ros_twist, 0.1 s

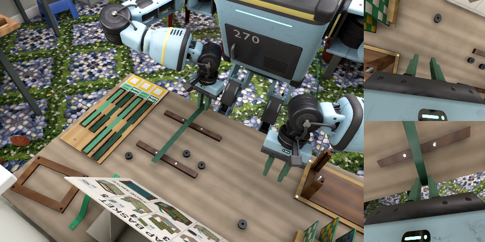R 294 -100 57, 6 0 -100, -7 -100 0, 18. L 460 214 110, 27 2 -96, 7 -100 0, 30. Base. Camera 881 183 758, -53 -34 -78, -54 84 0

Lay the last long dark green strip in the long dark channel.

right_twist: {linear: {x: 0.068, y: -0.225, z: -0.006}, angular: {x: 0.01, y: 0.06, z: 0.20}}
right_gripper: {position: 0.014}
left_twist: {linear: {x: 0.000, y: 0.000, z: 0.000}, angular: {x: 0.00, y: 0.00, z: 0.00}}
left_gripper: {position: 0.030}
cmd_vel: {linear: {x: 0.000, y: 0.000}, angular: {z: 0.00}}
